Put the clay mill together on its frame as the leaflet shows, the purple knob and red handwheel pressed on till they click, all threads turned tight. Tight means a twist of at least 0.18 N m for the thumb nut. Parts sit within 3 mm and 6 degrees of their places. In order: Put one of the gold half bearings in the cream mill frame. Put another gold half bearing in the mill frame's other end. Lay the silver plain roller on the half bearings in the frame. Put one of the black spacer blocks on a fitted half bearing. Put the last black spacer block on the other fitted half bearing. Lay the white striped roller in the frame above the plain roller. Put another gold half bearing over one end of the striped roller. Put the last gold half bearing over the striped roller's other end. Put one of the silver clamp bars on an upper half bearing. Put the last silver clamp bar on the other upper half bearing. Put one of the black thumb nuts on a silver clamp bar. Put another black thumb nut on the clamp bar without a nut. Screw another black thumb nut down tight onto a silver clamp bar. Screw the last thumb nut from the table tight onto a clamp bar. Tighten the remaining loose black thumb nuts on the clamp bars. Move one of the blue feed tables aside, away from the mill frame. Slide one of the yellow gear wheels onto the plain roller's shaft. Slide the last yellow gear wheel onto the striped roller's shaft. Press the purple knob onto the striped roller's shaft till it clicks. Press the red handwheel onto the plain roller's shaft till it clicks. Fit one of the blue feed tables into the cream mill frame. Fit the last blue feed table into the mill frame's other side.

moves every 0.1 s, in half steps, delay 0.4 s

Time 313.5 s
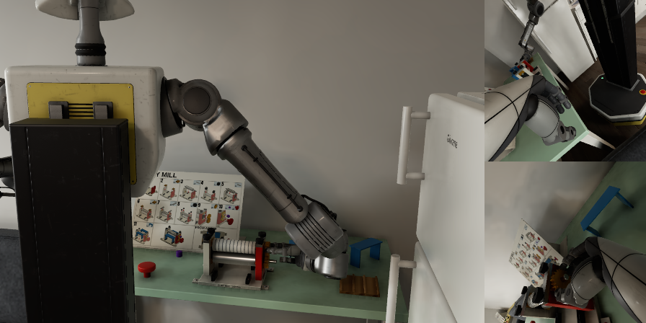C512 R523647614403500524523531593035t514524634i526576635m507576635r489547560e540593511 L346640611500600500405500532035t514475634i526423636m506423635r489457571e276575551

Rt499492500i500509500m500510500r500497507
Ri500506500m500506500r500497507
Rr500499506
hold
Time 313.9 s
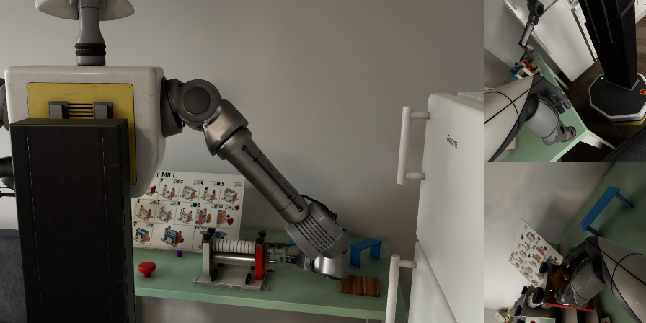C512 R523647614403500524523531593039t514523634i526578635m507577635r489547560e540593511 L346640611500600500405500532035t514475634i526423636m506423635r489457571e276575551

Rr500500503
hold
hold
hold
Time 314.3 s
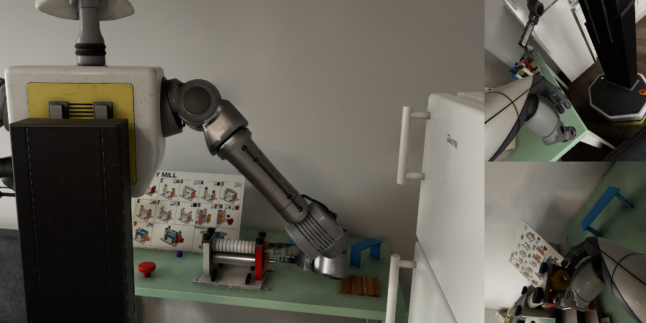C512 R523647614403500524523531593055t513515634i526587635m507586635r489544568e540593511 L346640611500600500405500532035t514475634i526423636m506423635r489457571e276575551

hold
R501498498
R506498497
R516498495
R529498493
R544498490501500498500
R550496495503496495500e516490529
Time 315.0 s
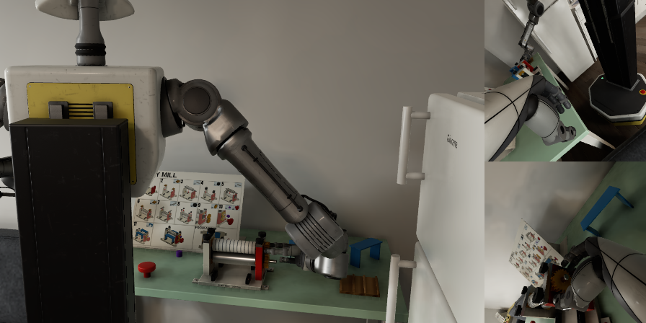C512 R524647614403500524523531593056t513515634i526587635m507586635r489544571e540592511 L346640611500600500405500532035t514475634i526423636m506423635r489457571e276575551

R542492516508488489500e520490552
R527488539512482482500e518494569
R504488552515480476500e513496568
R487486559516478475500
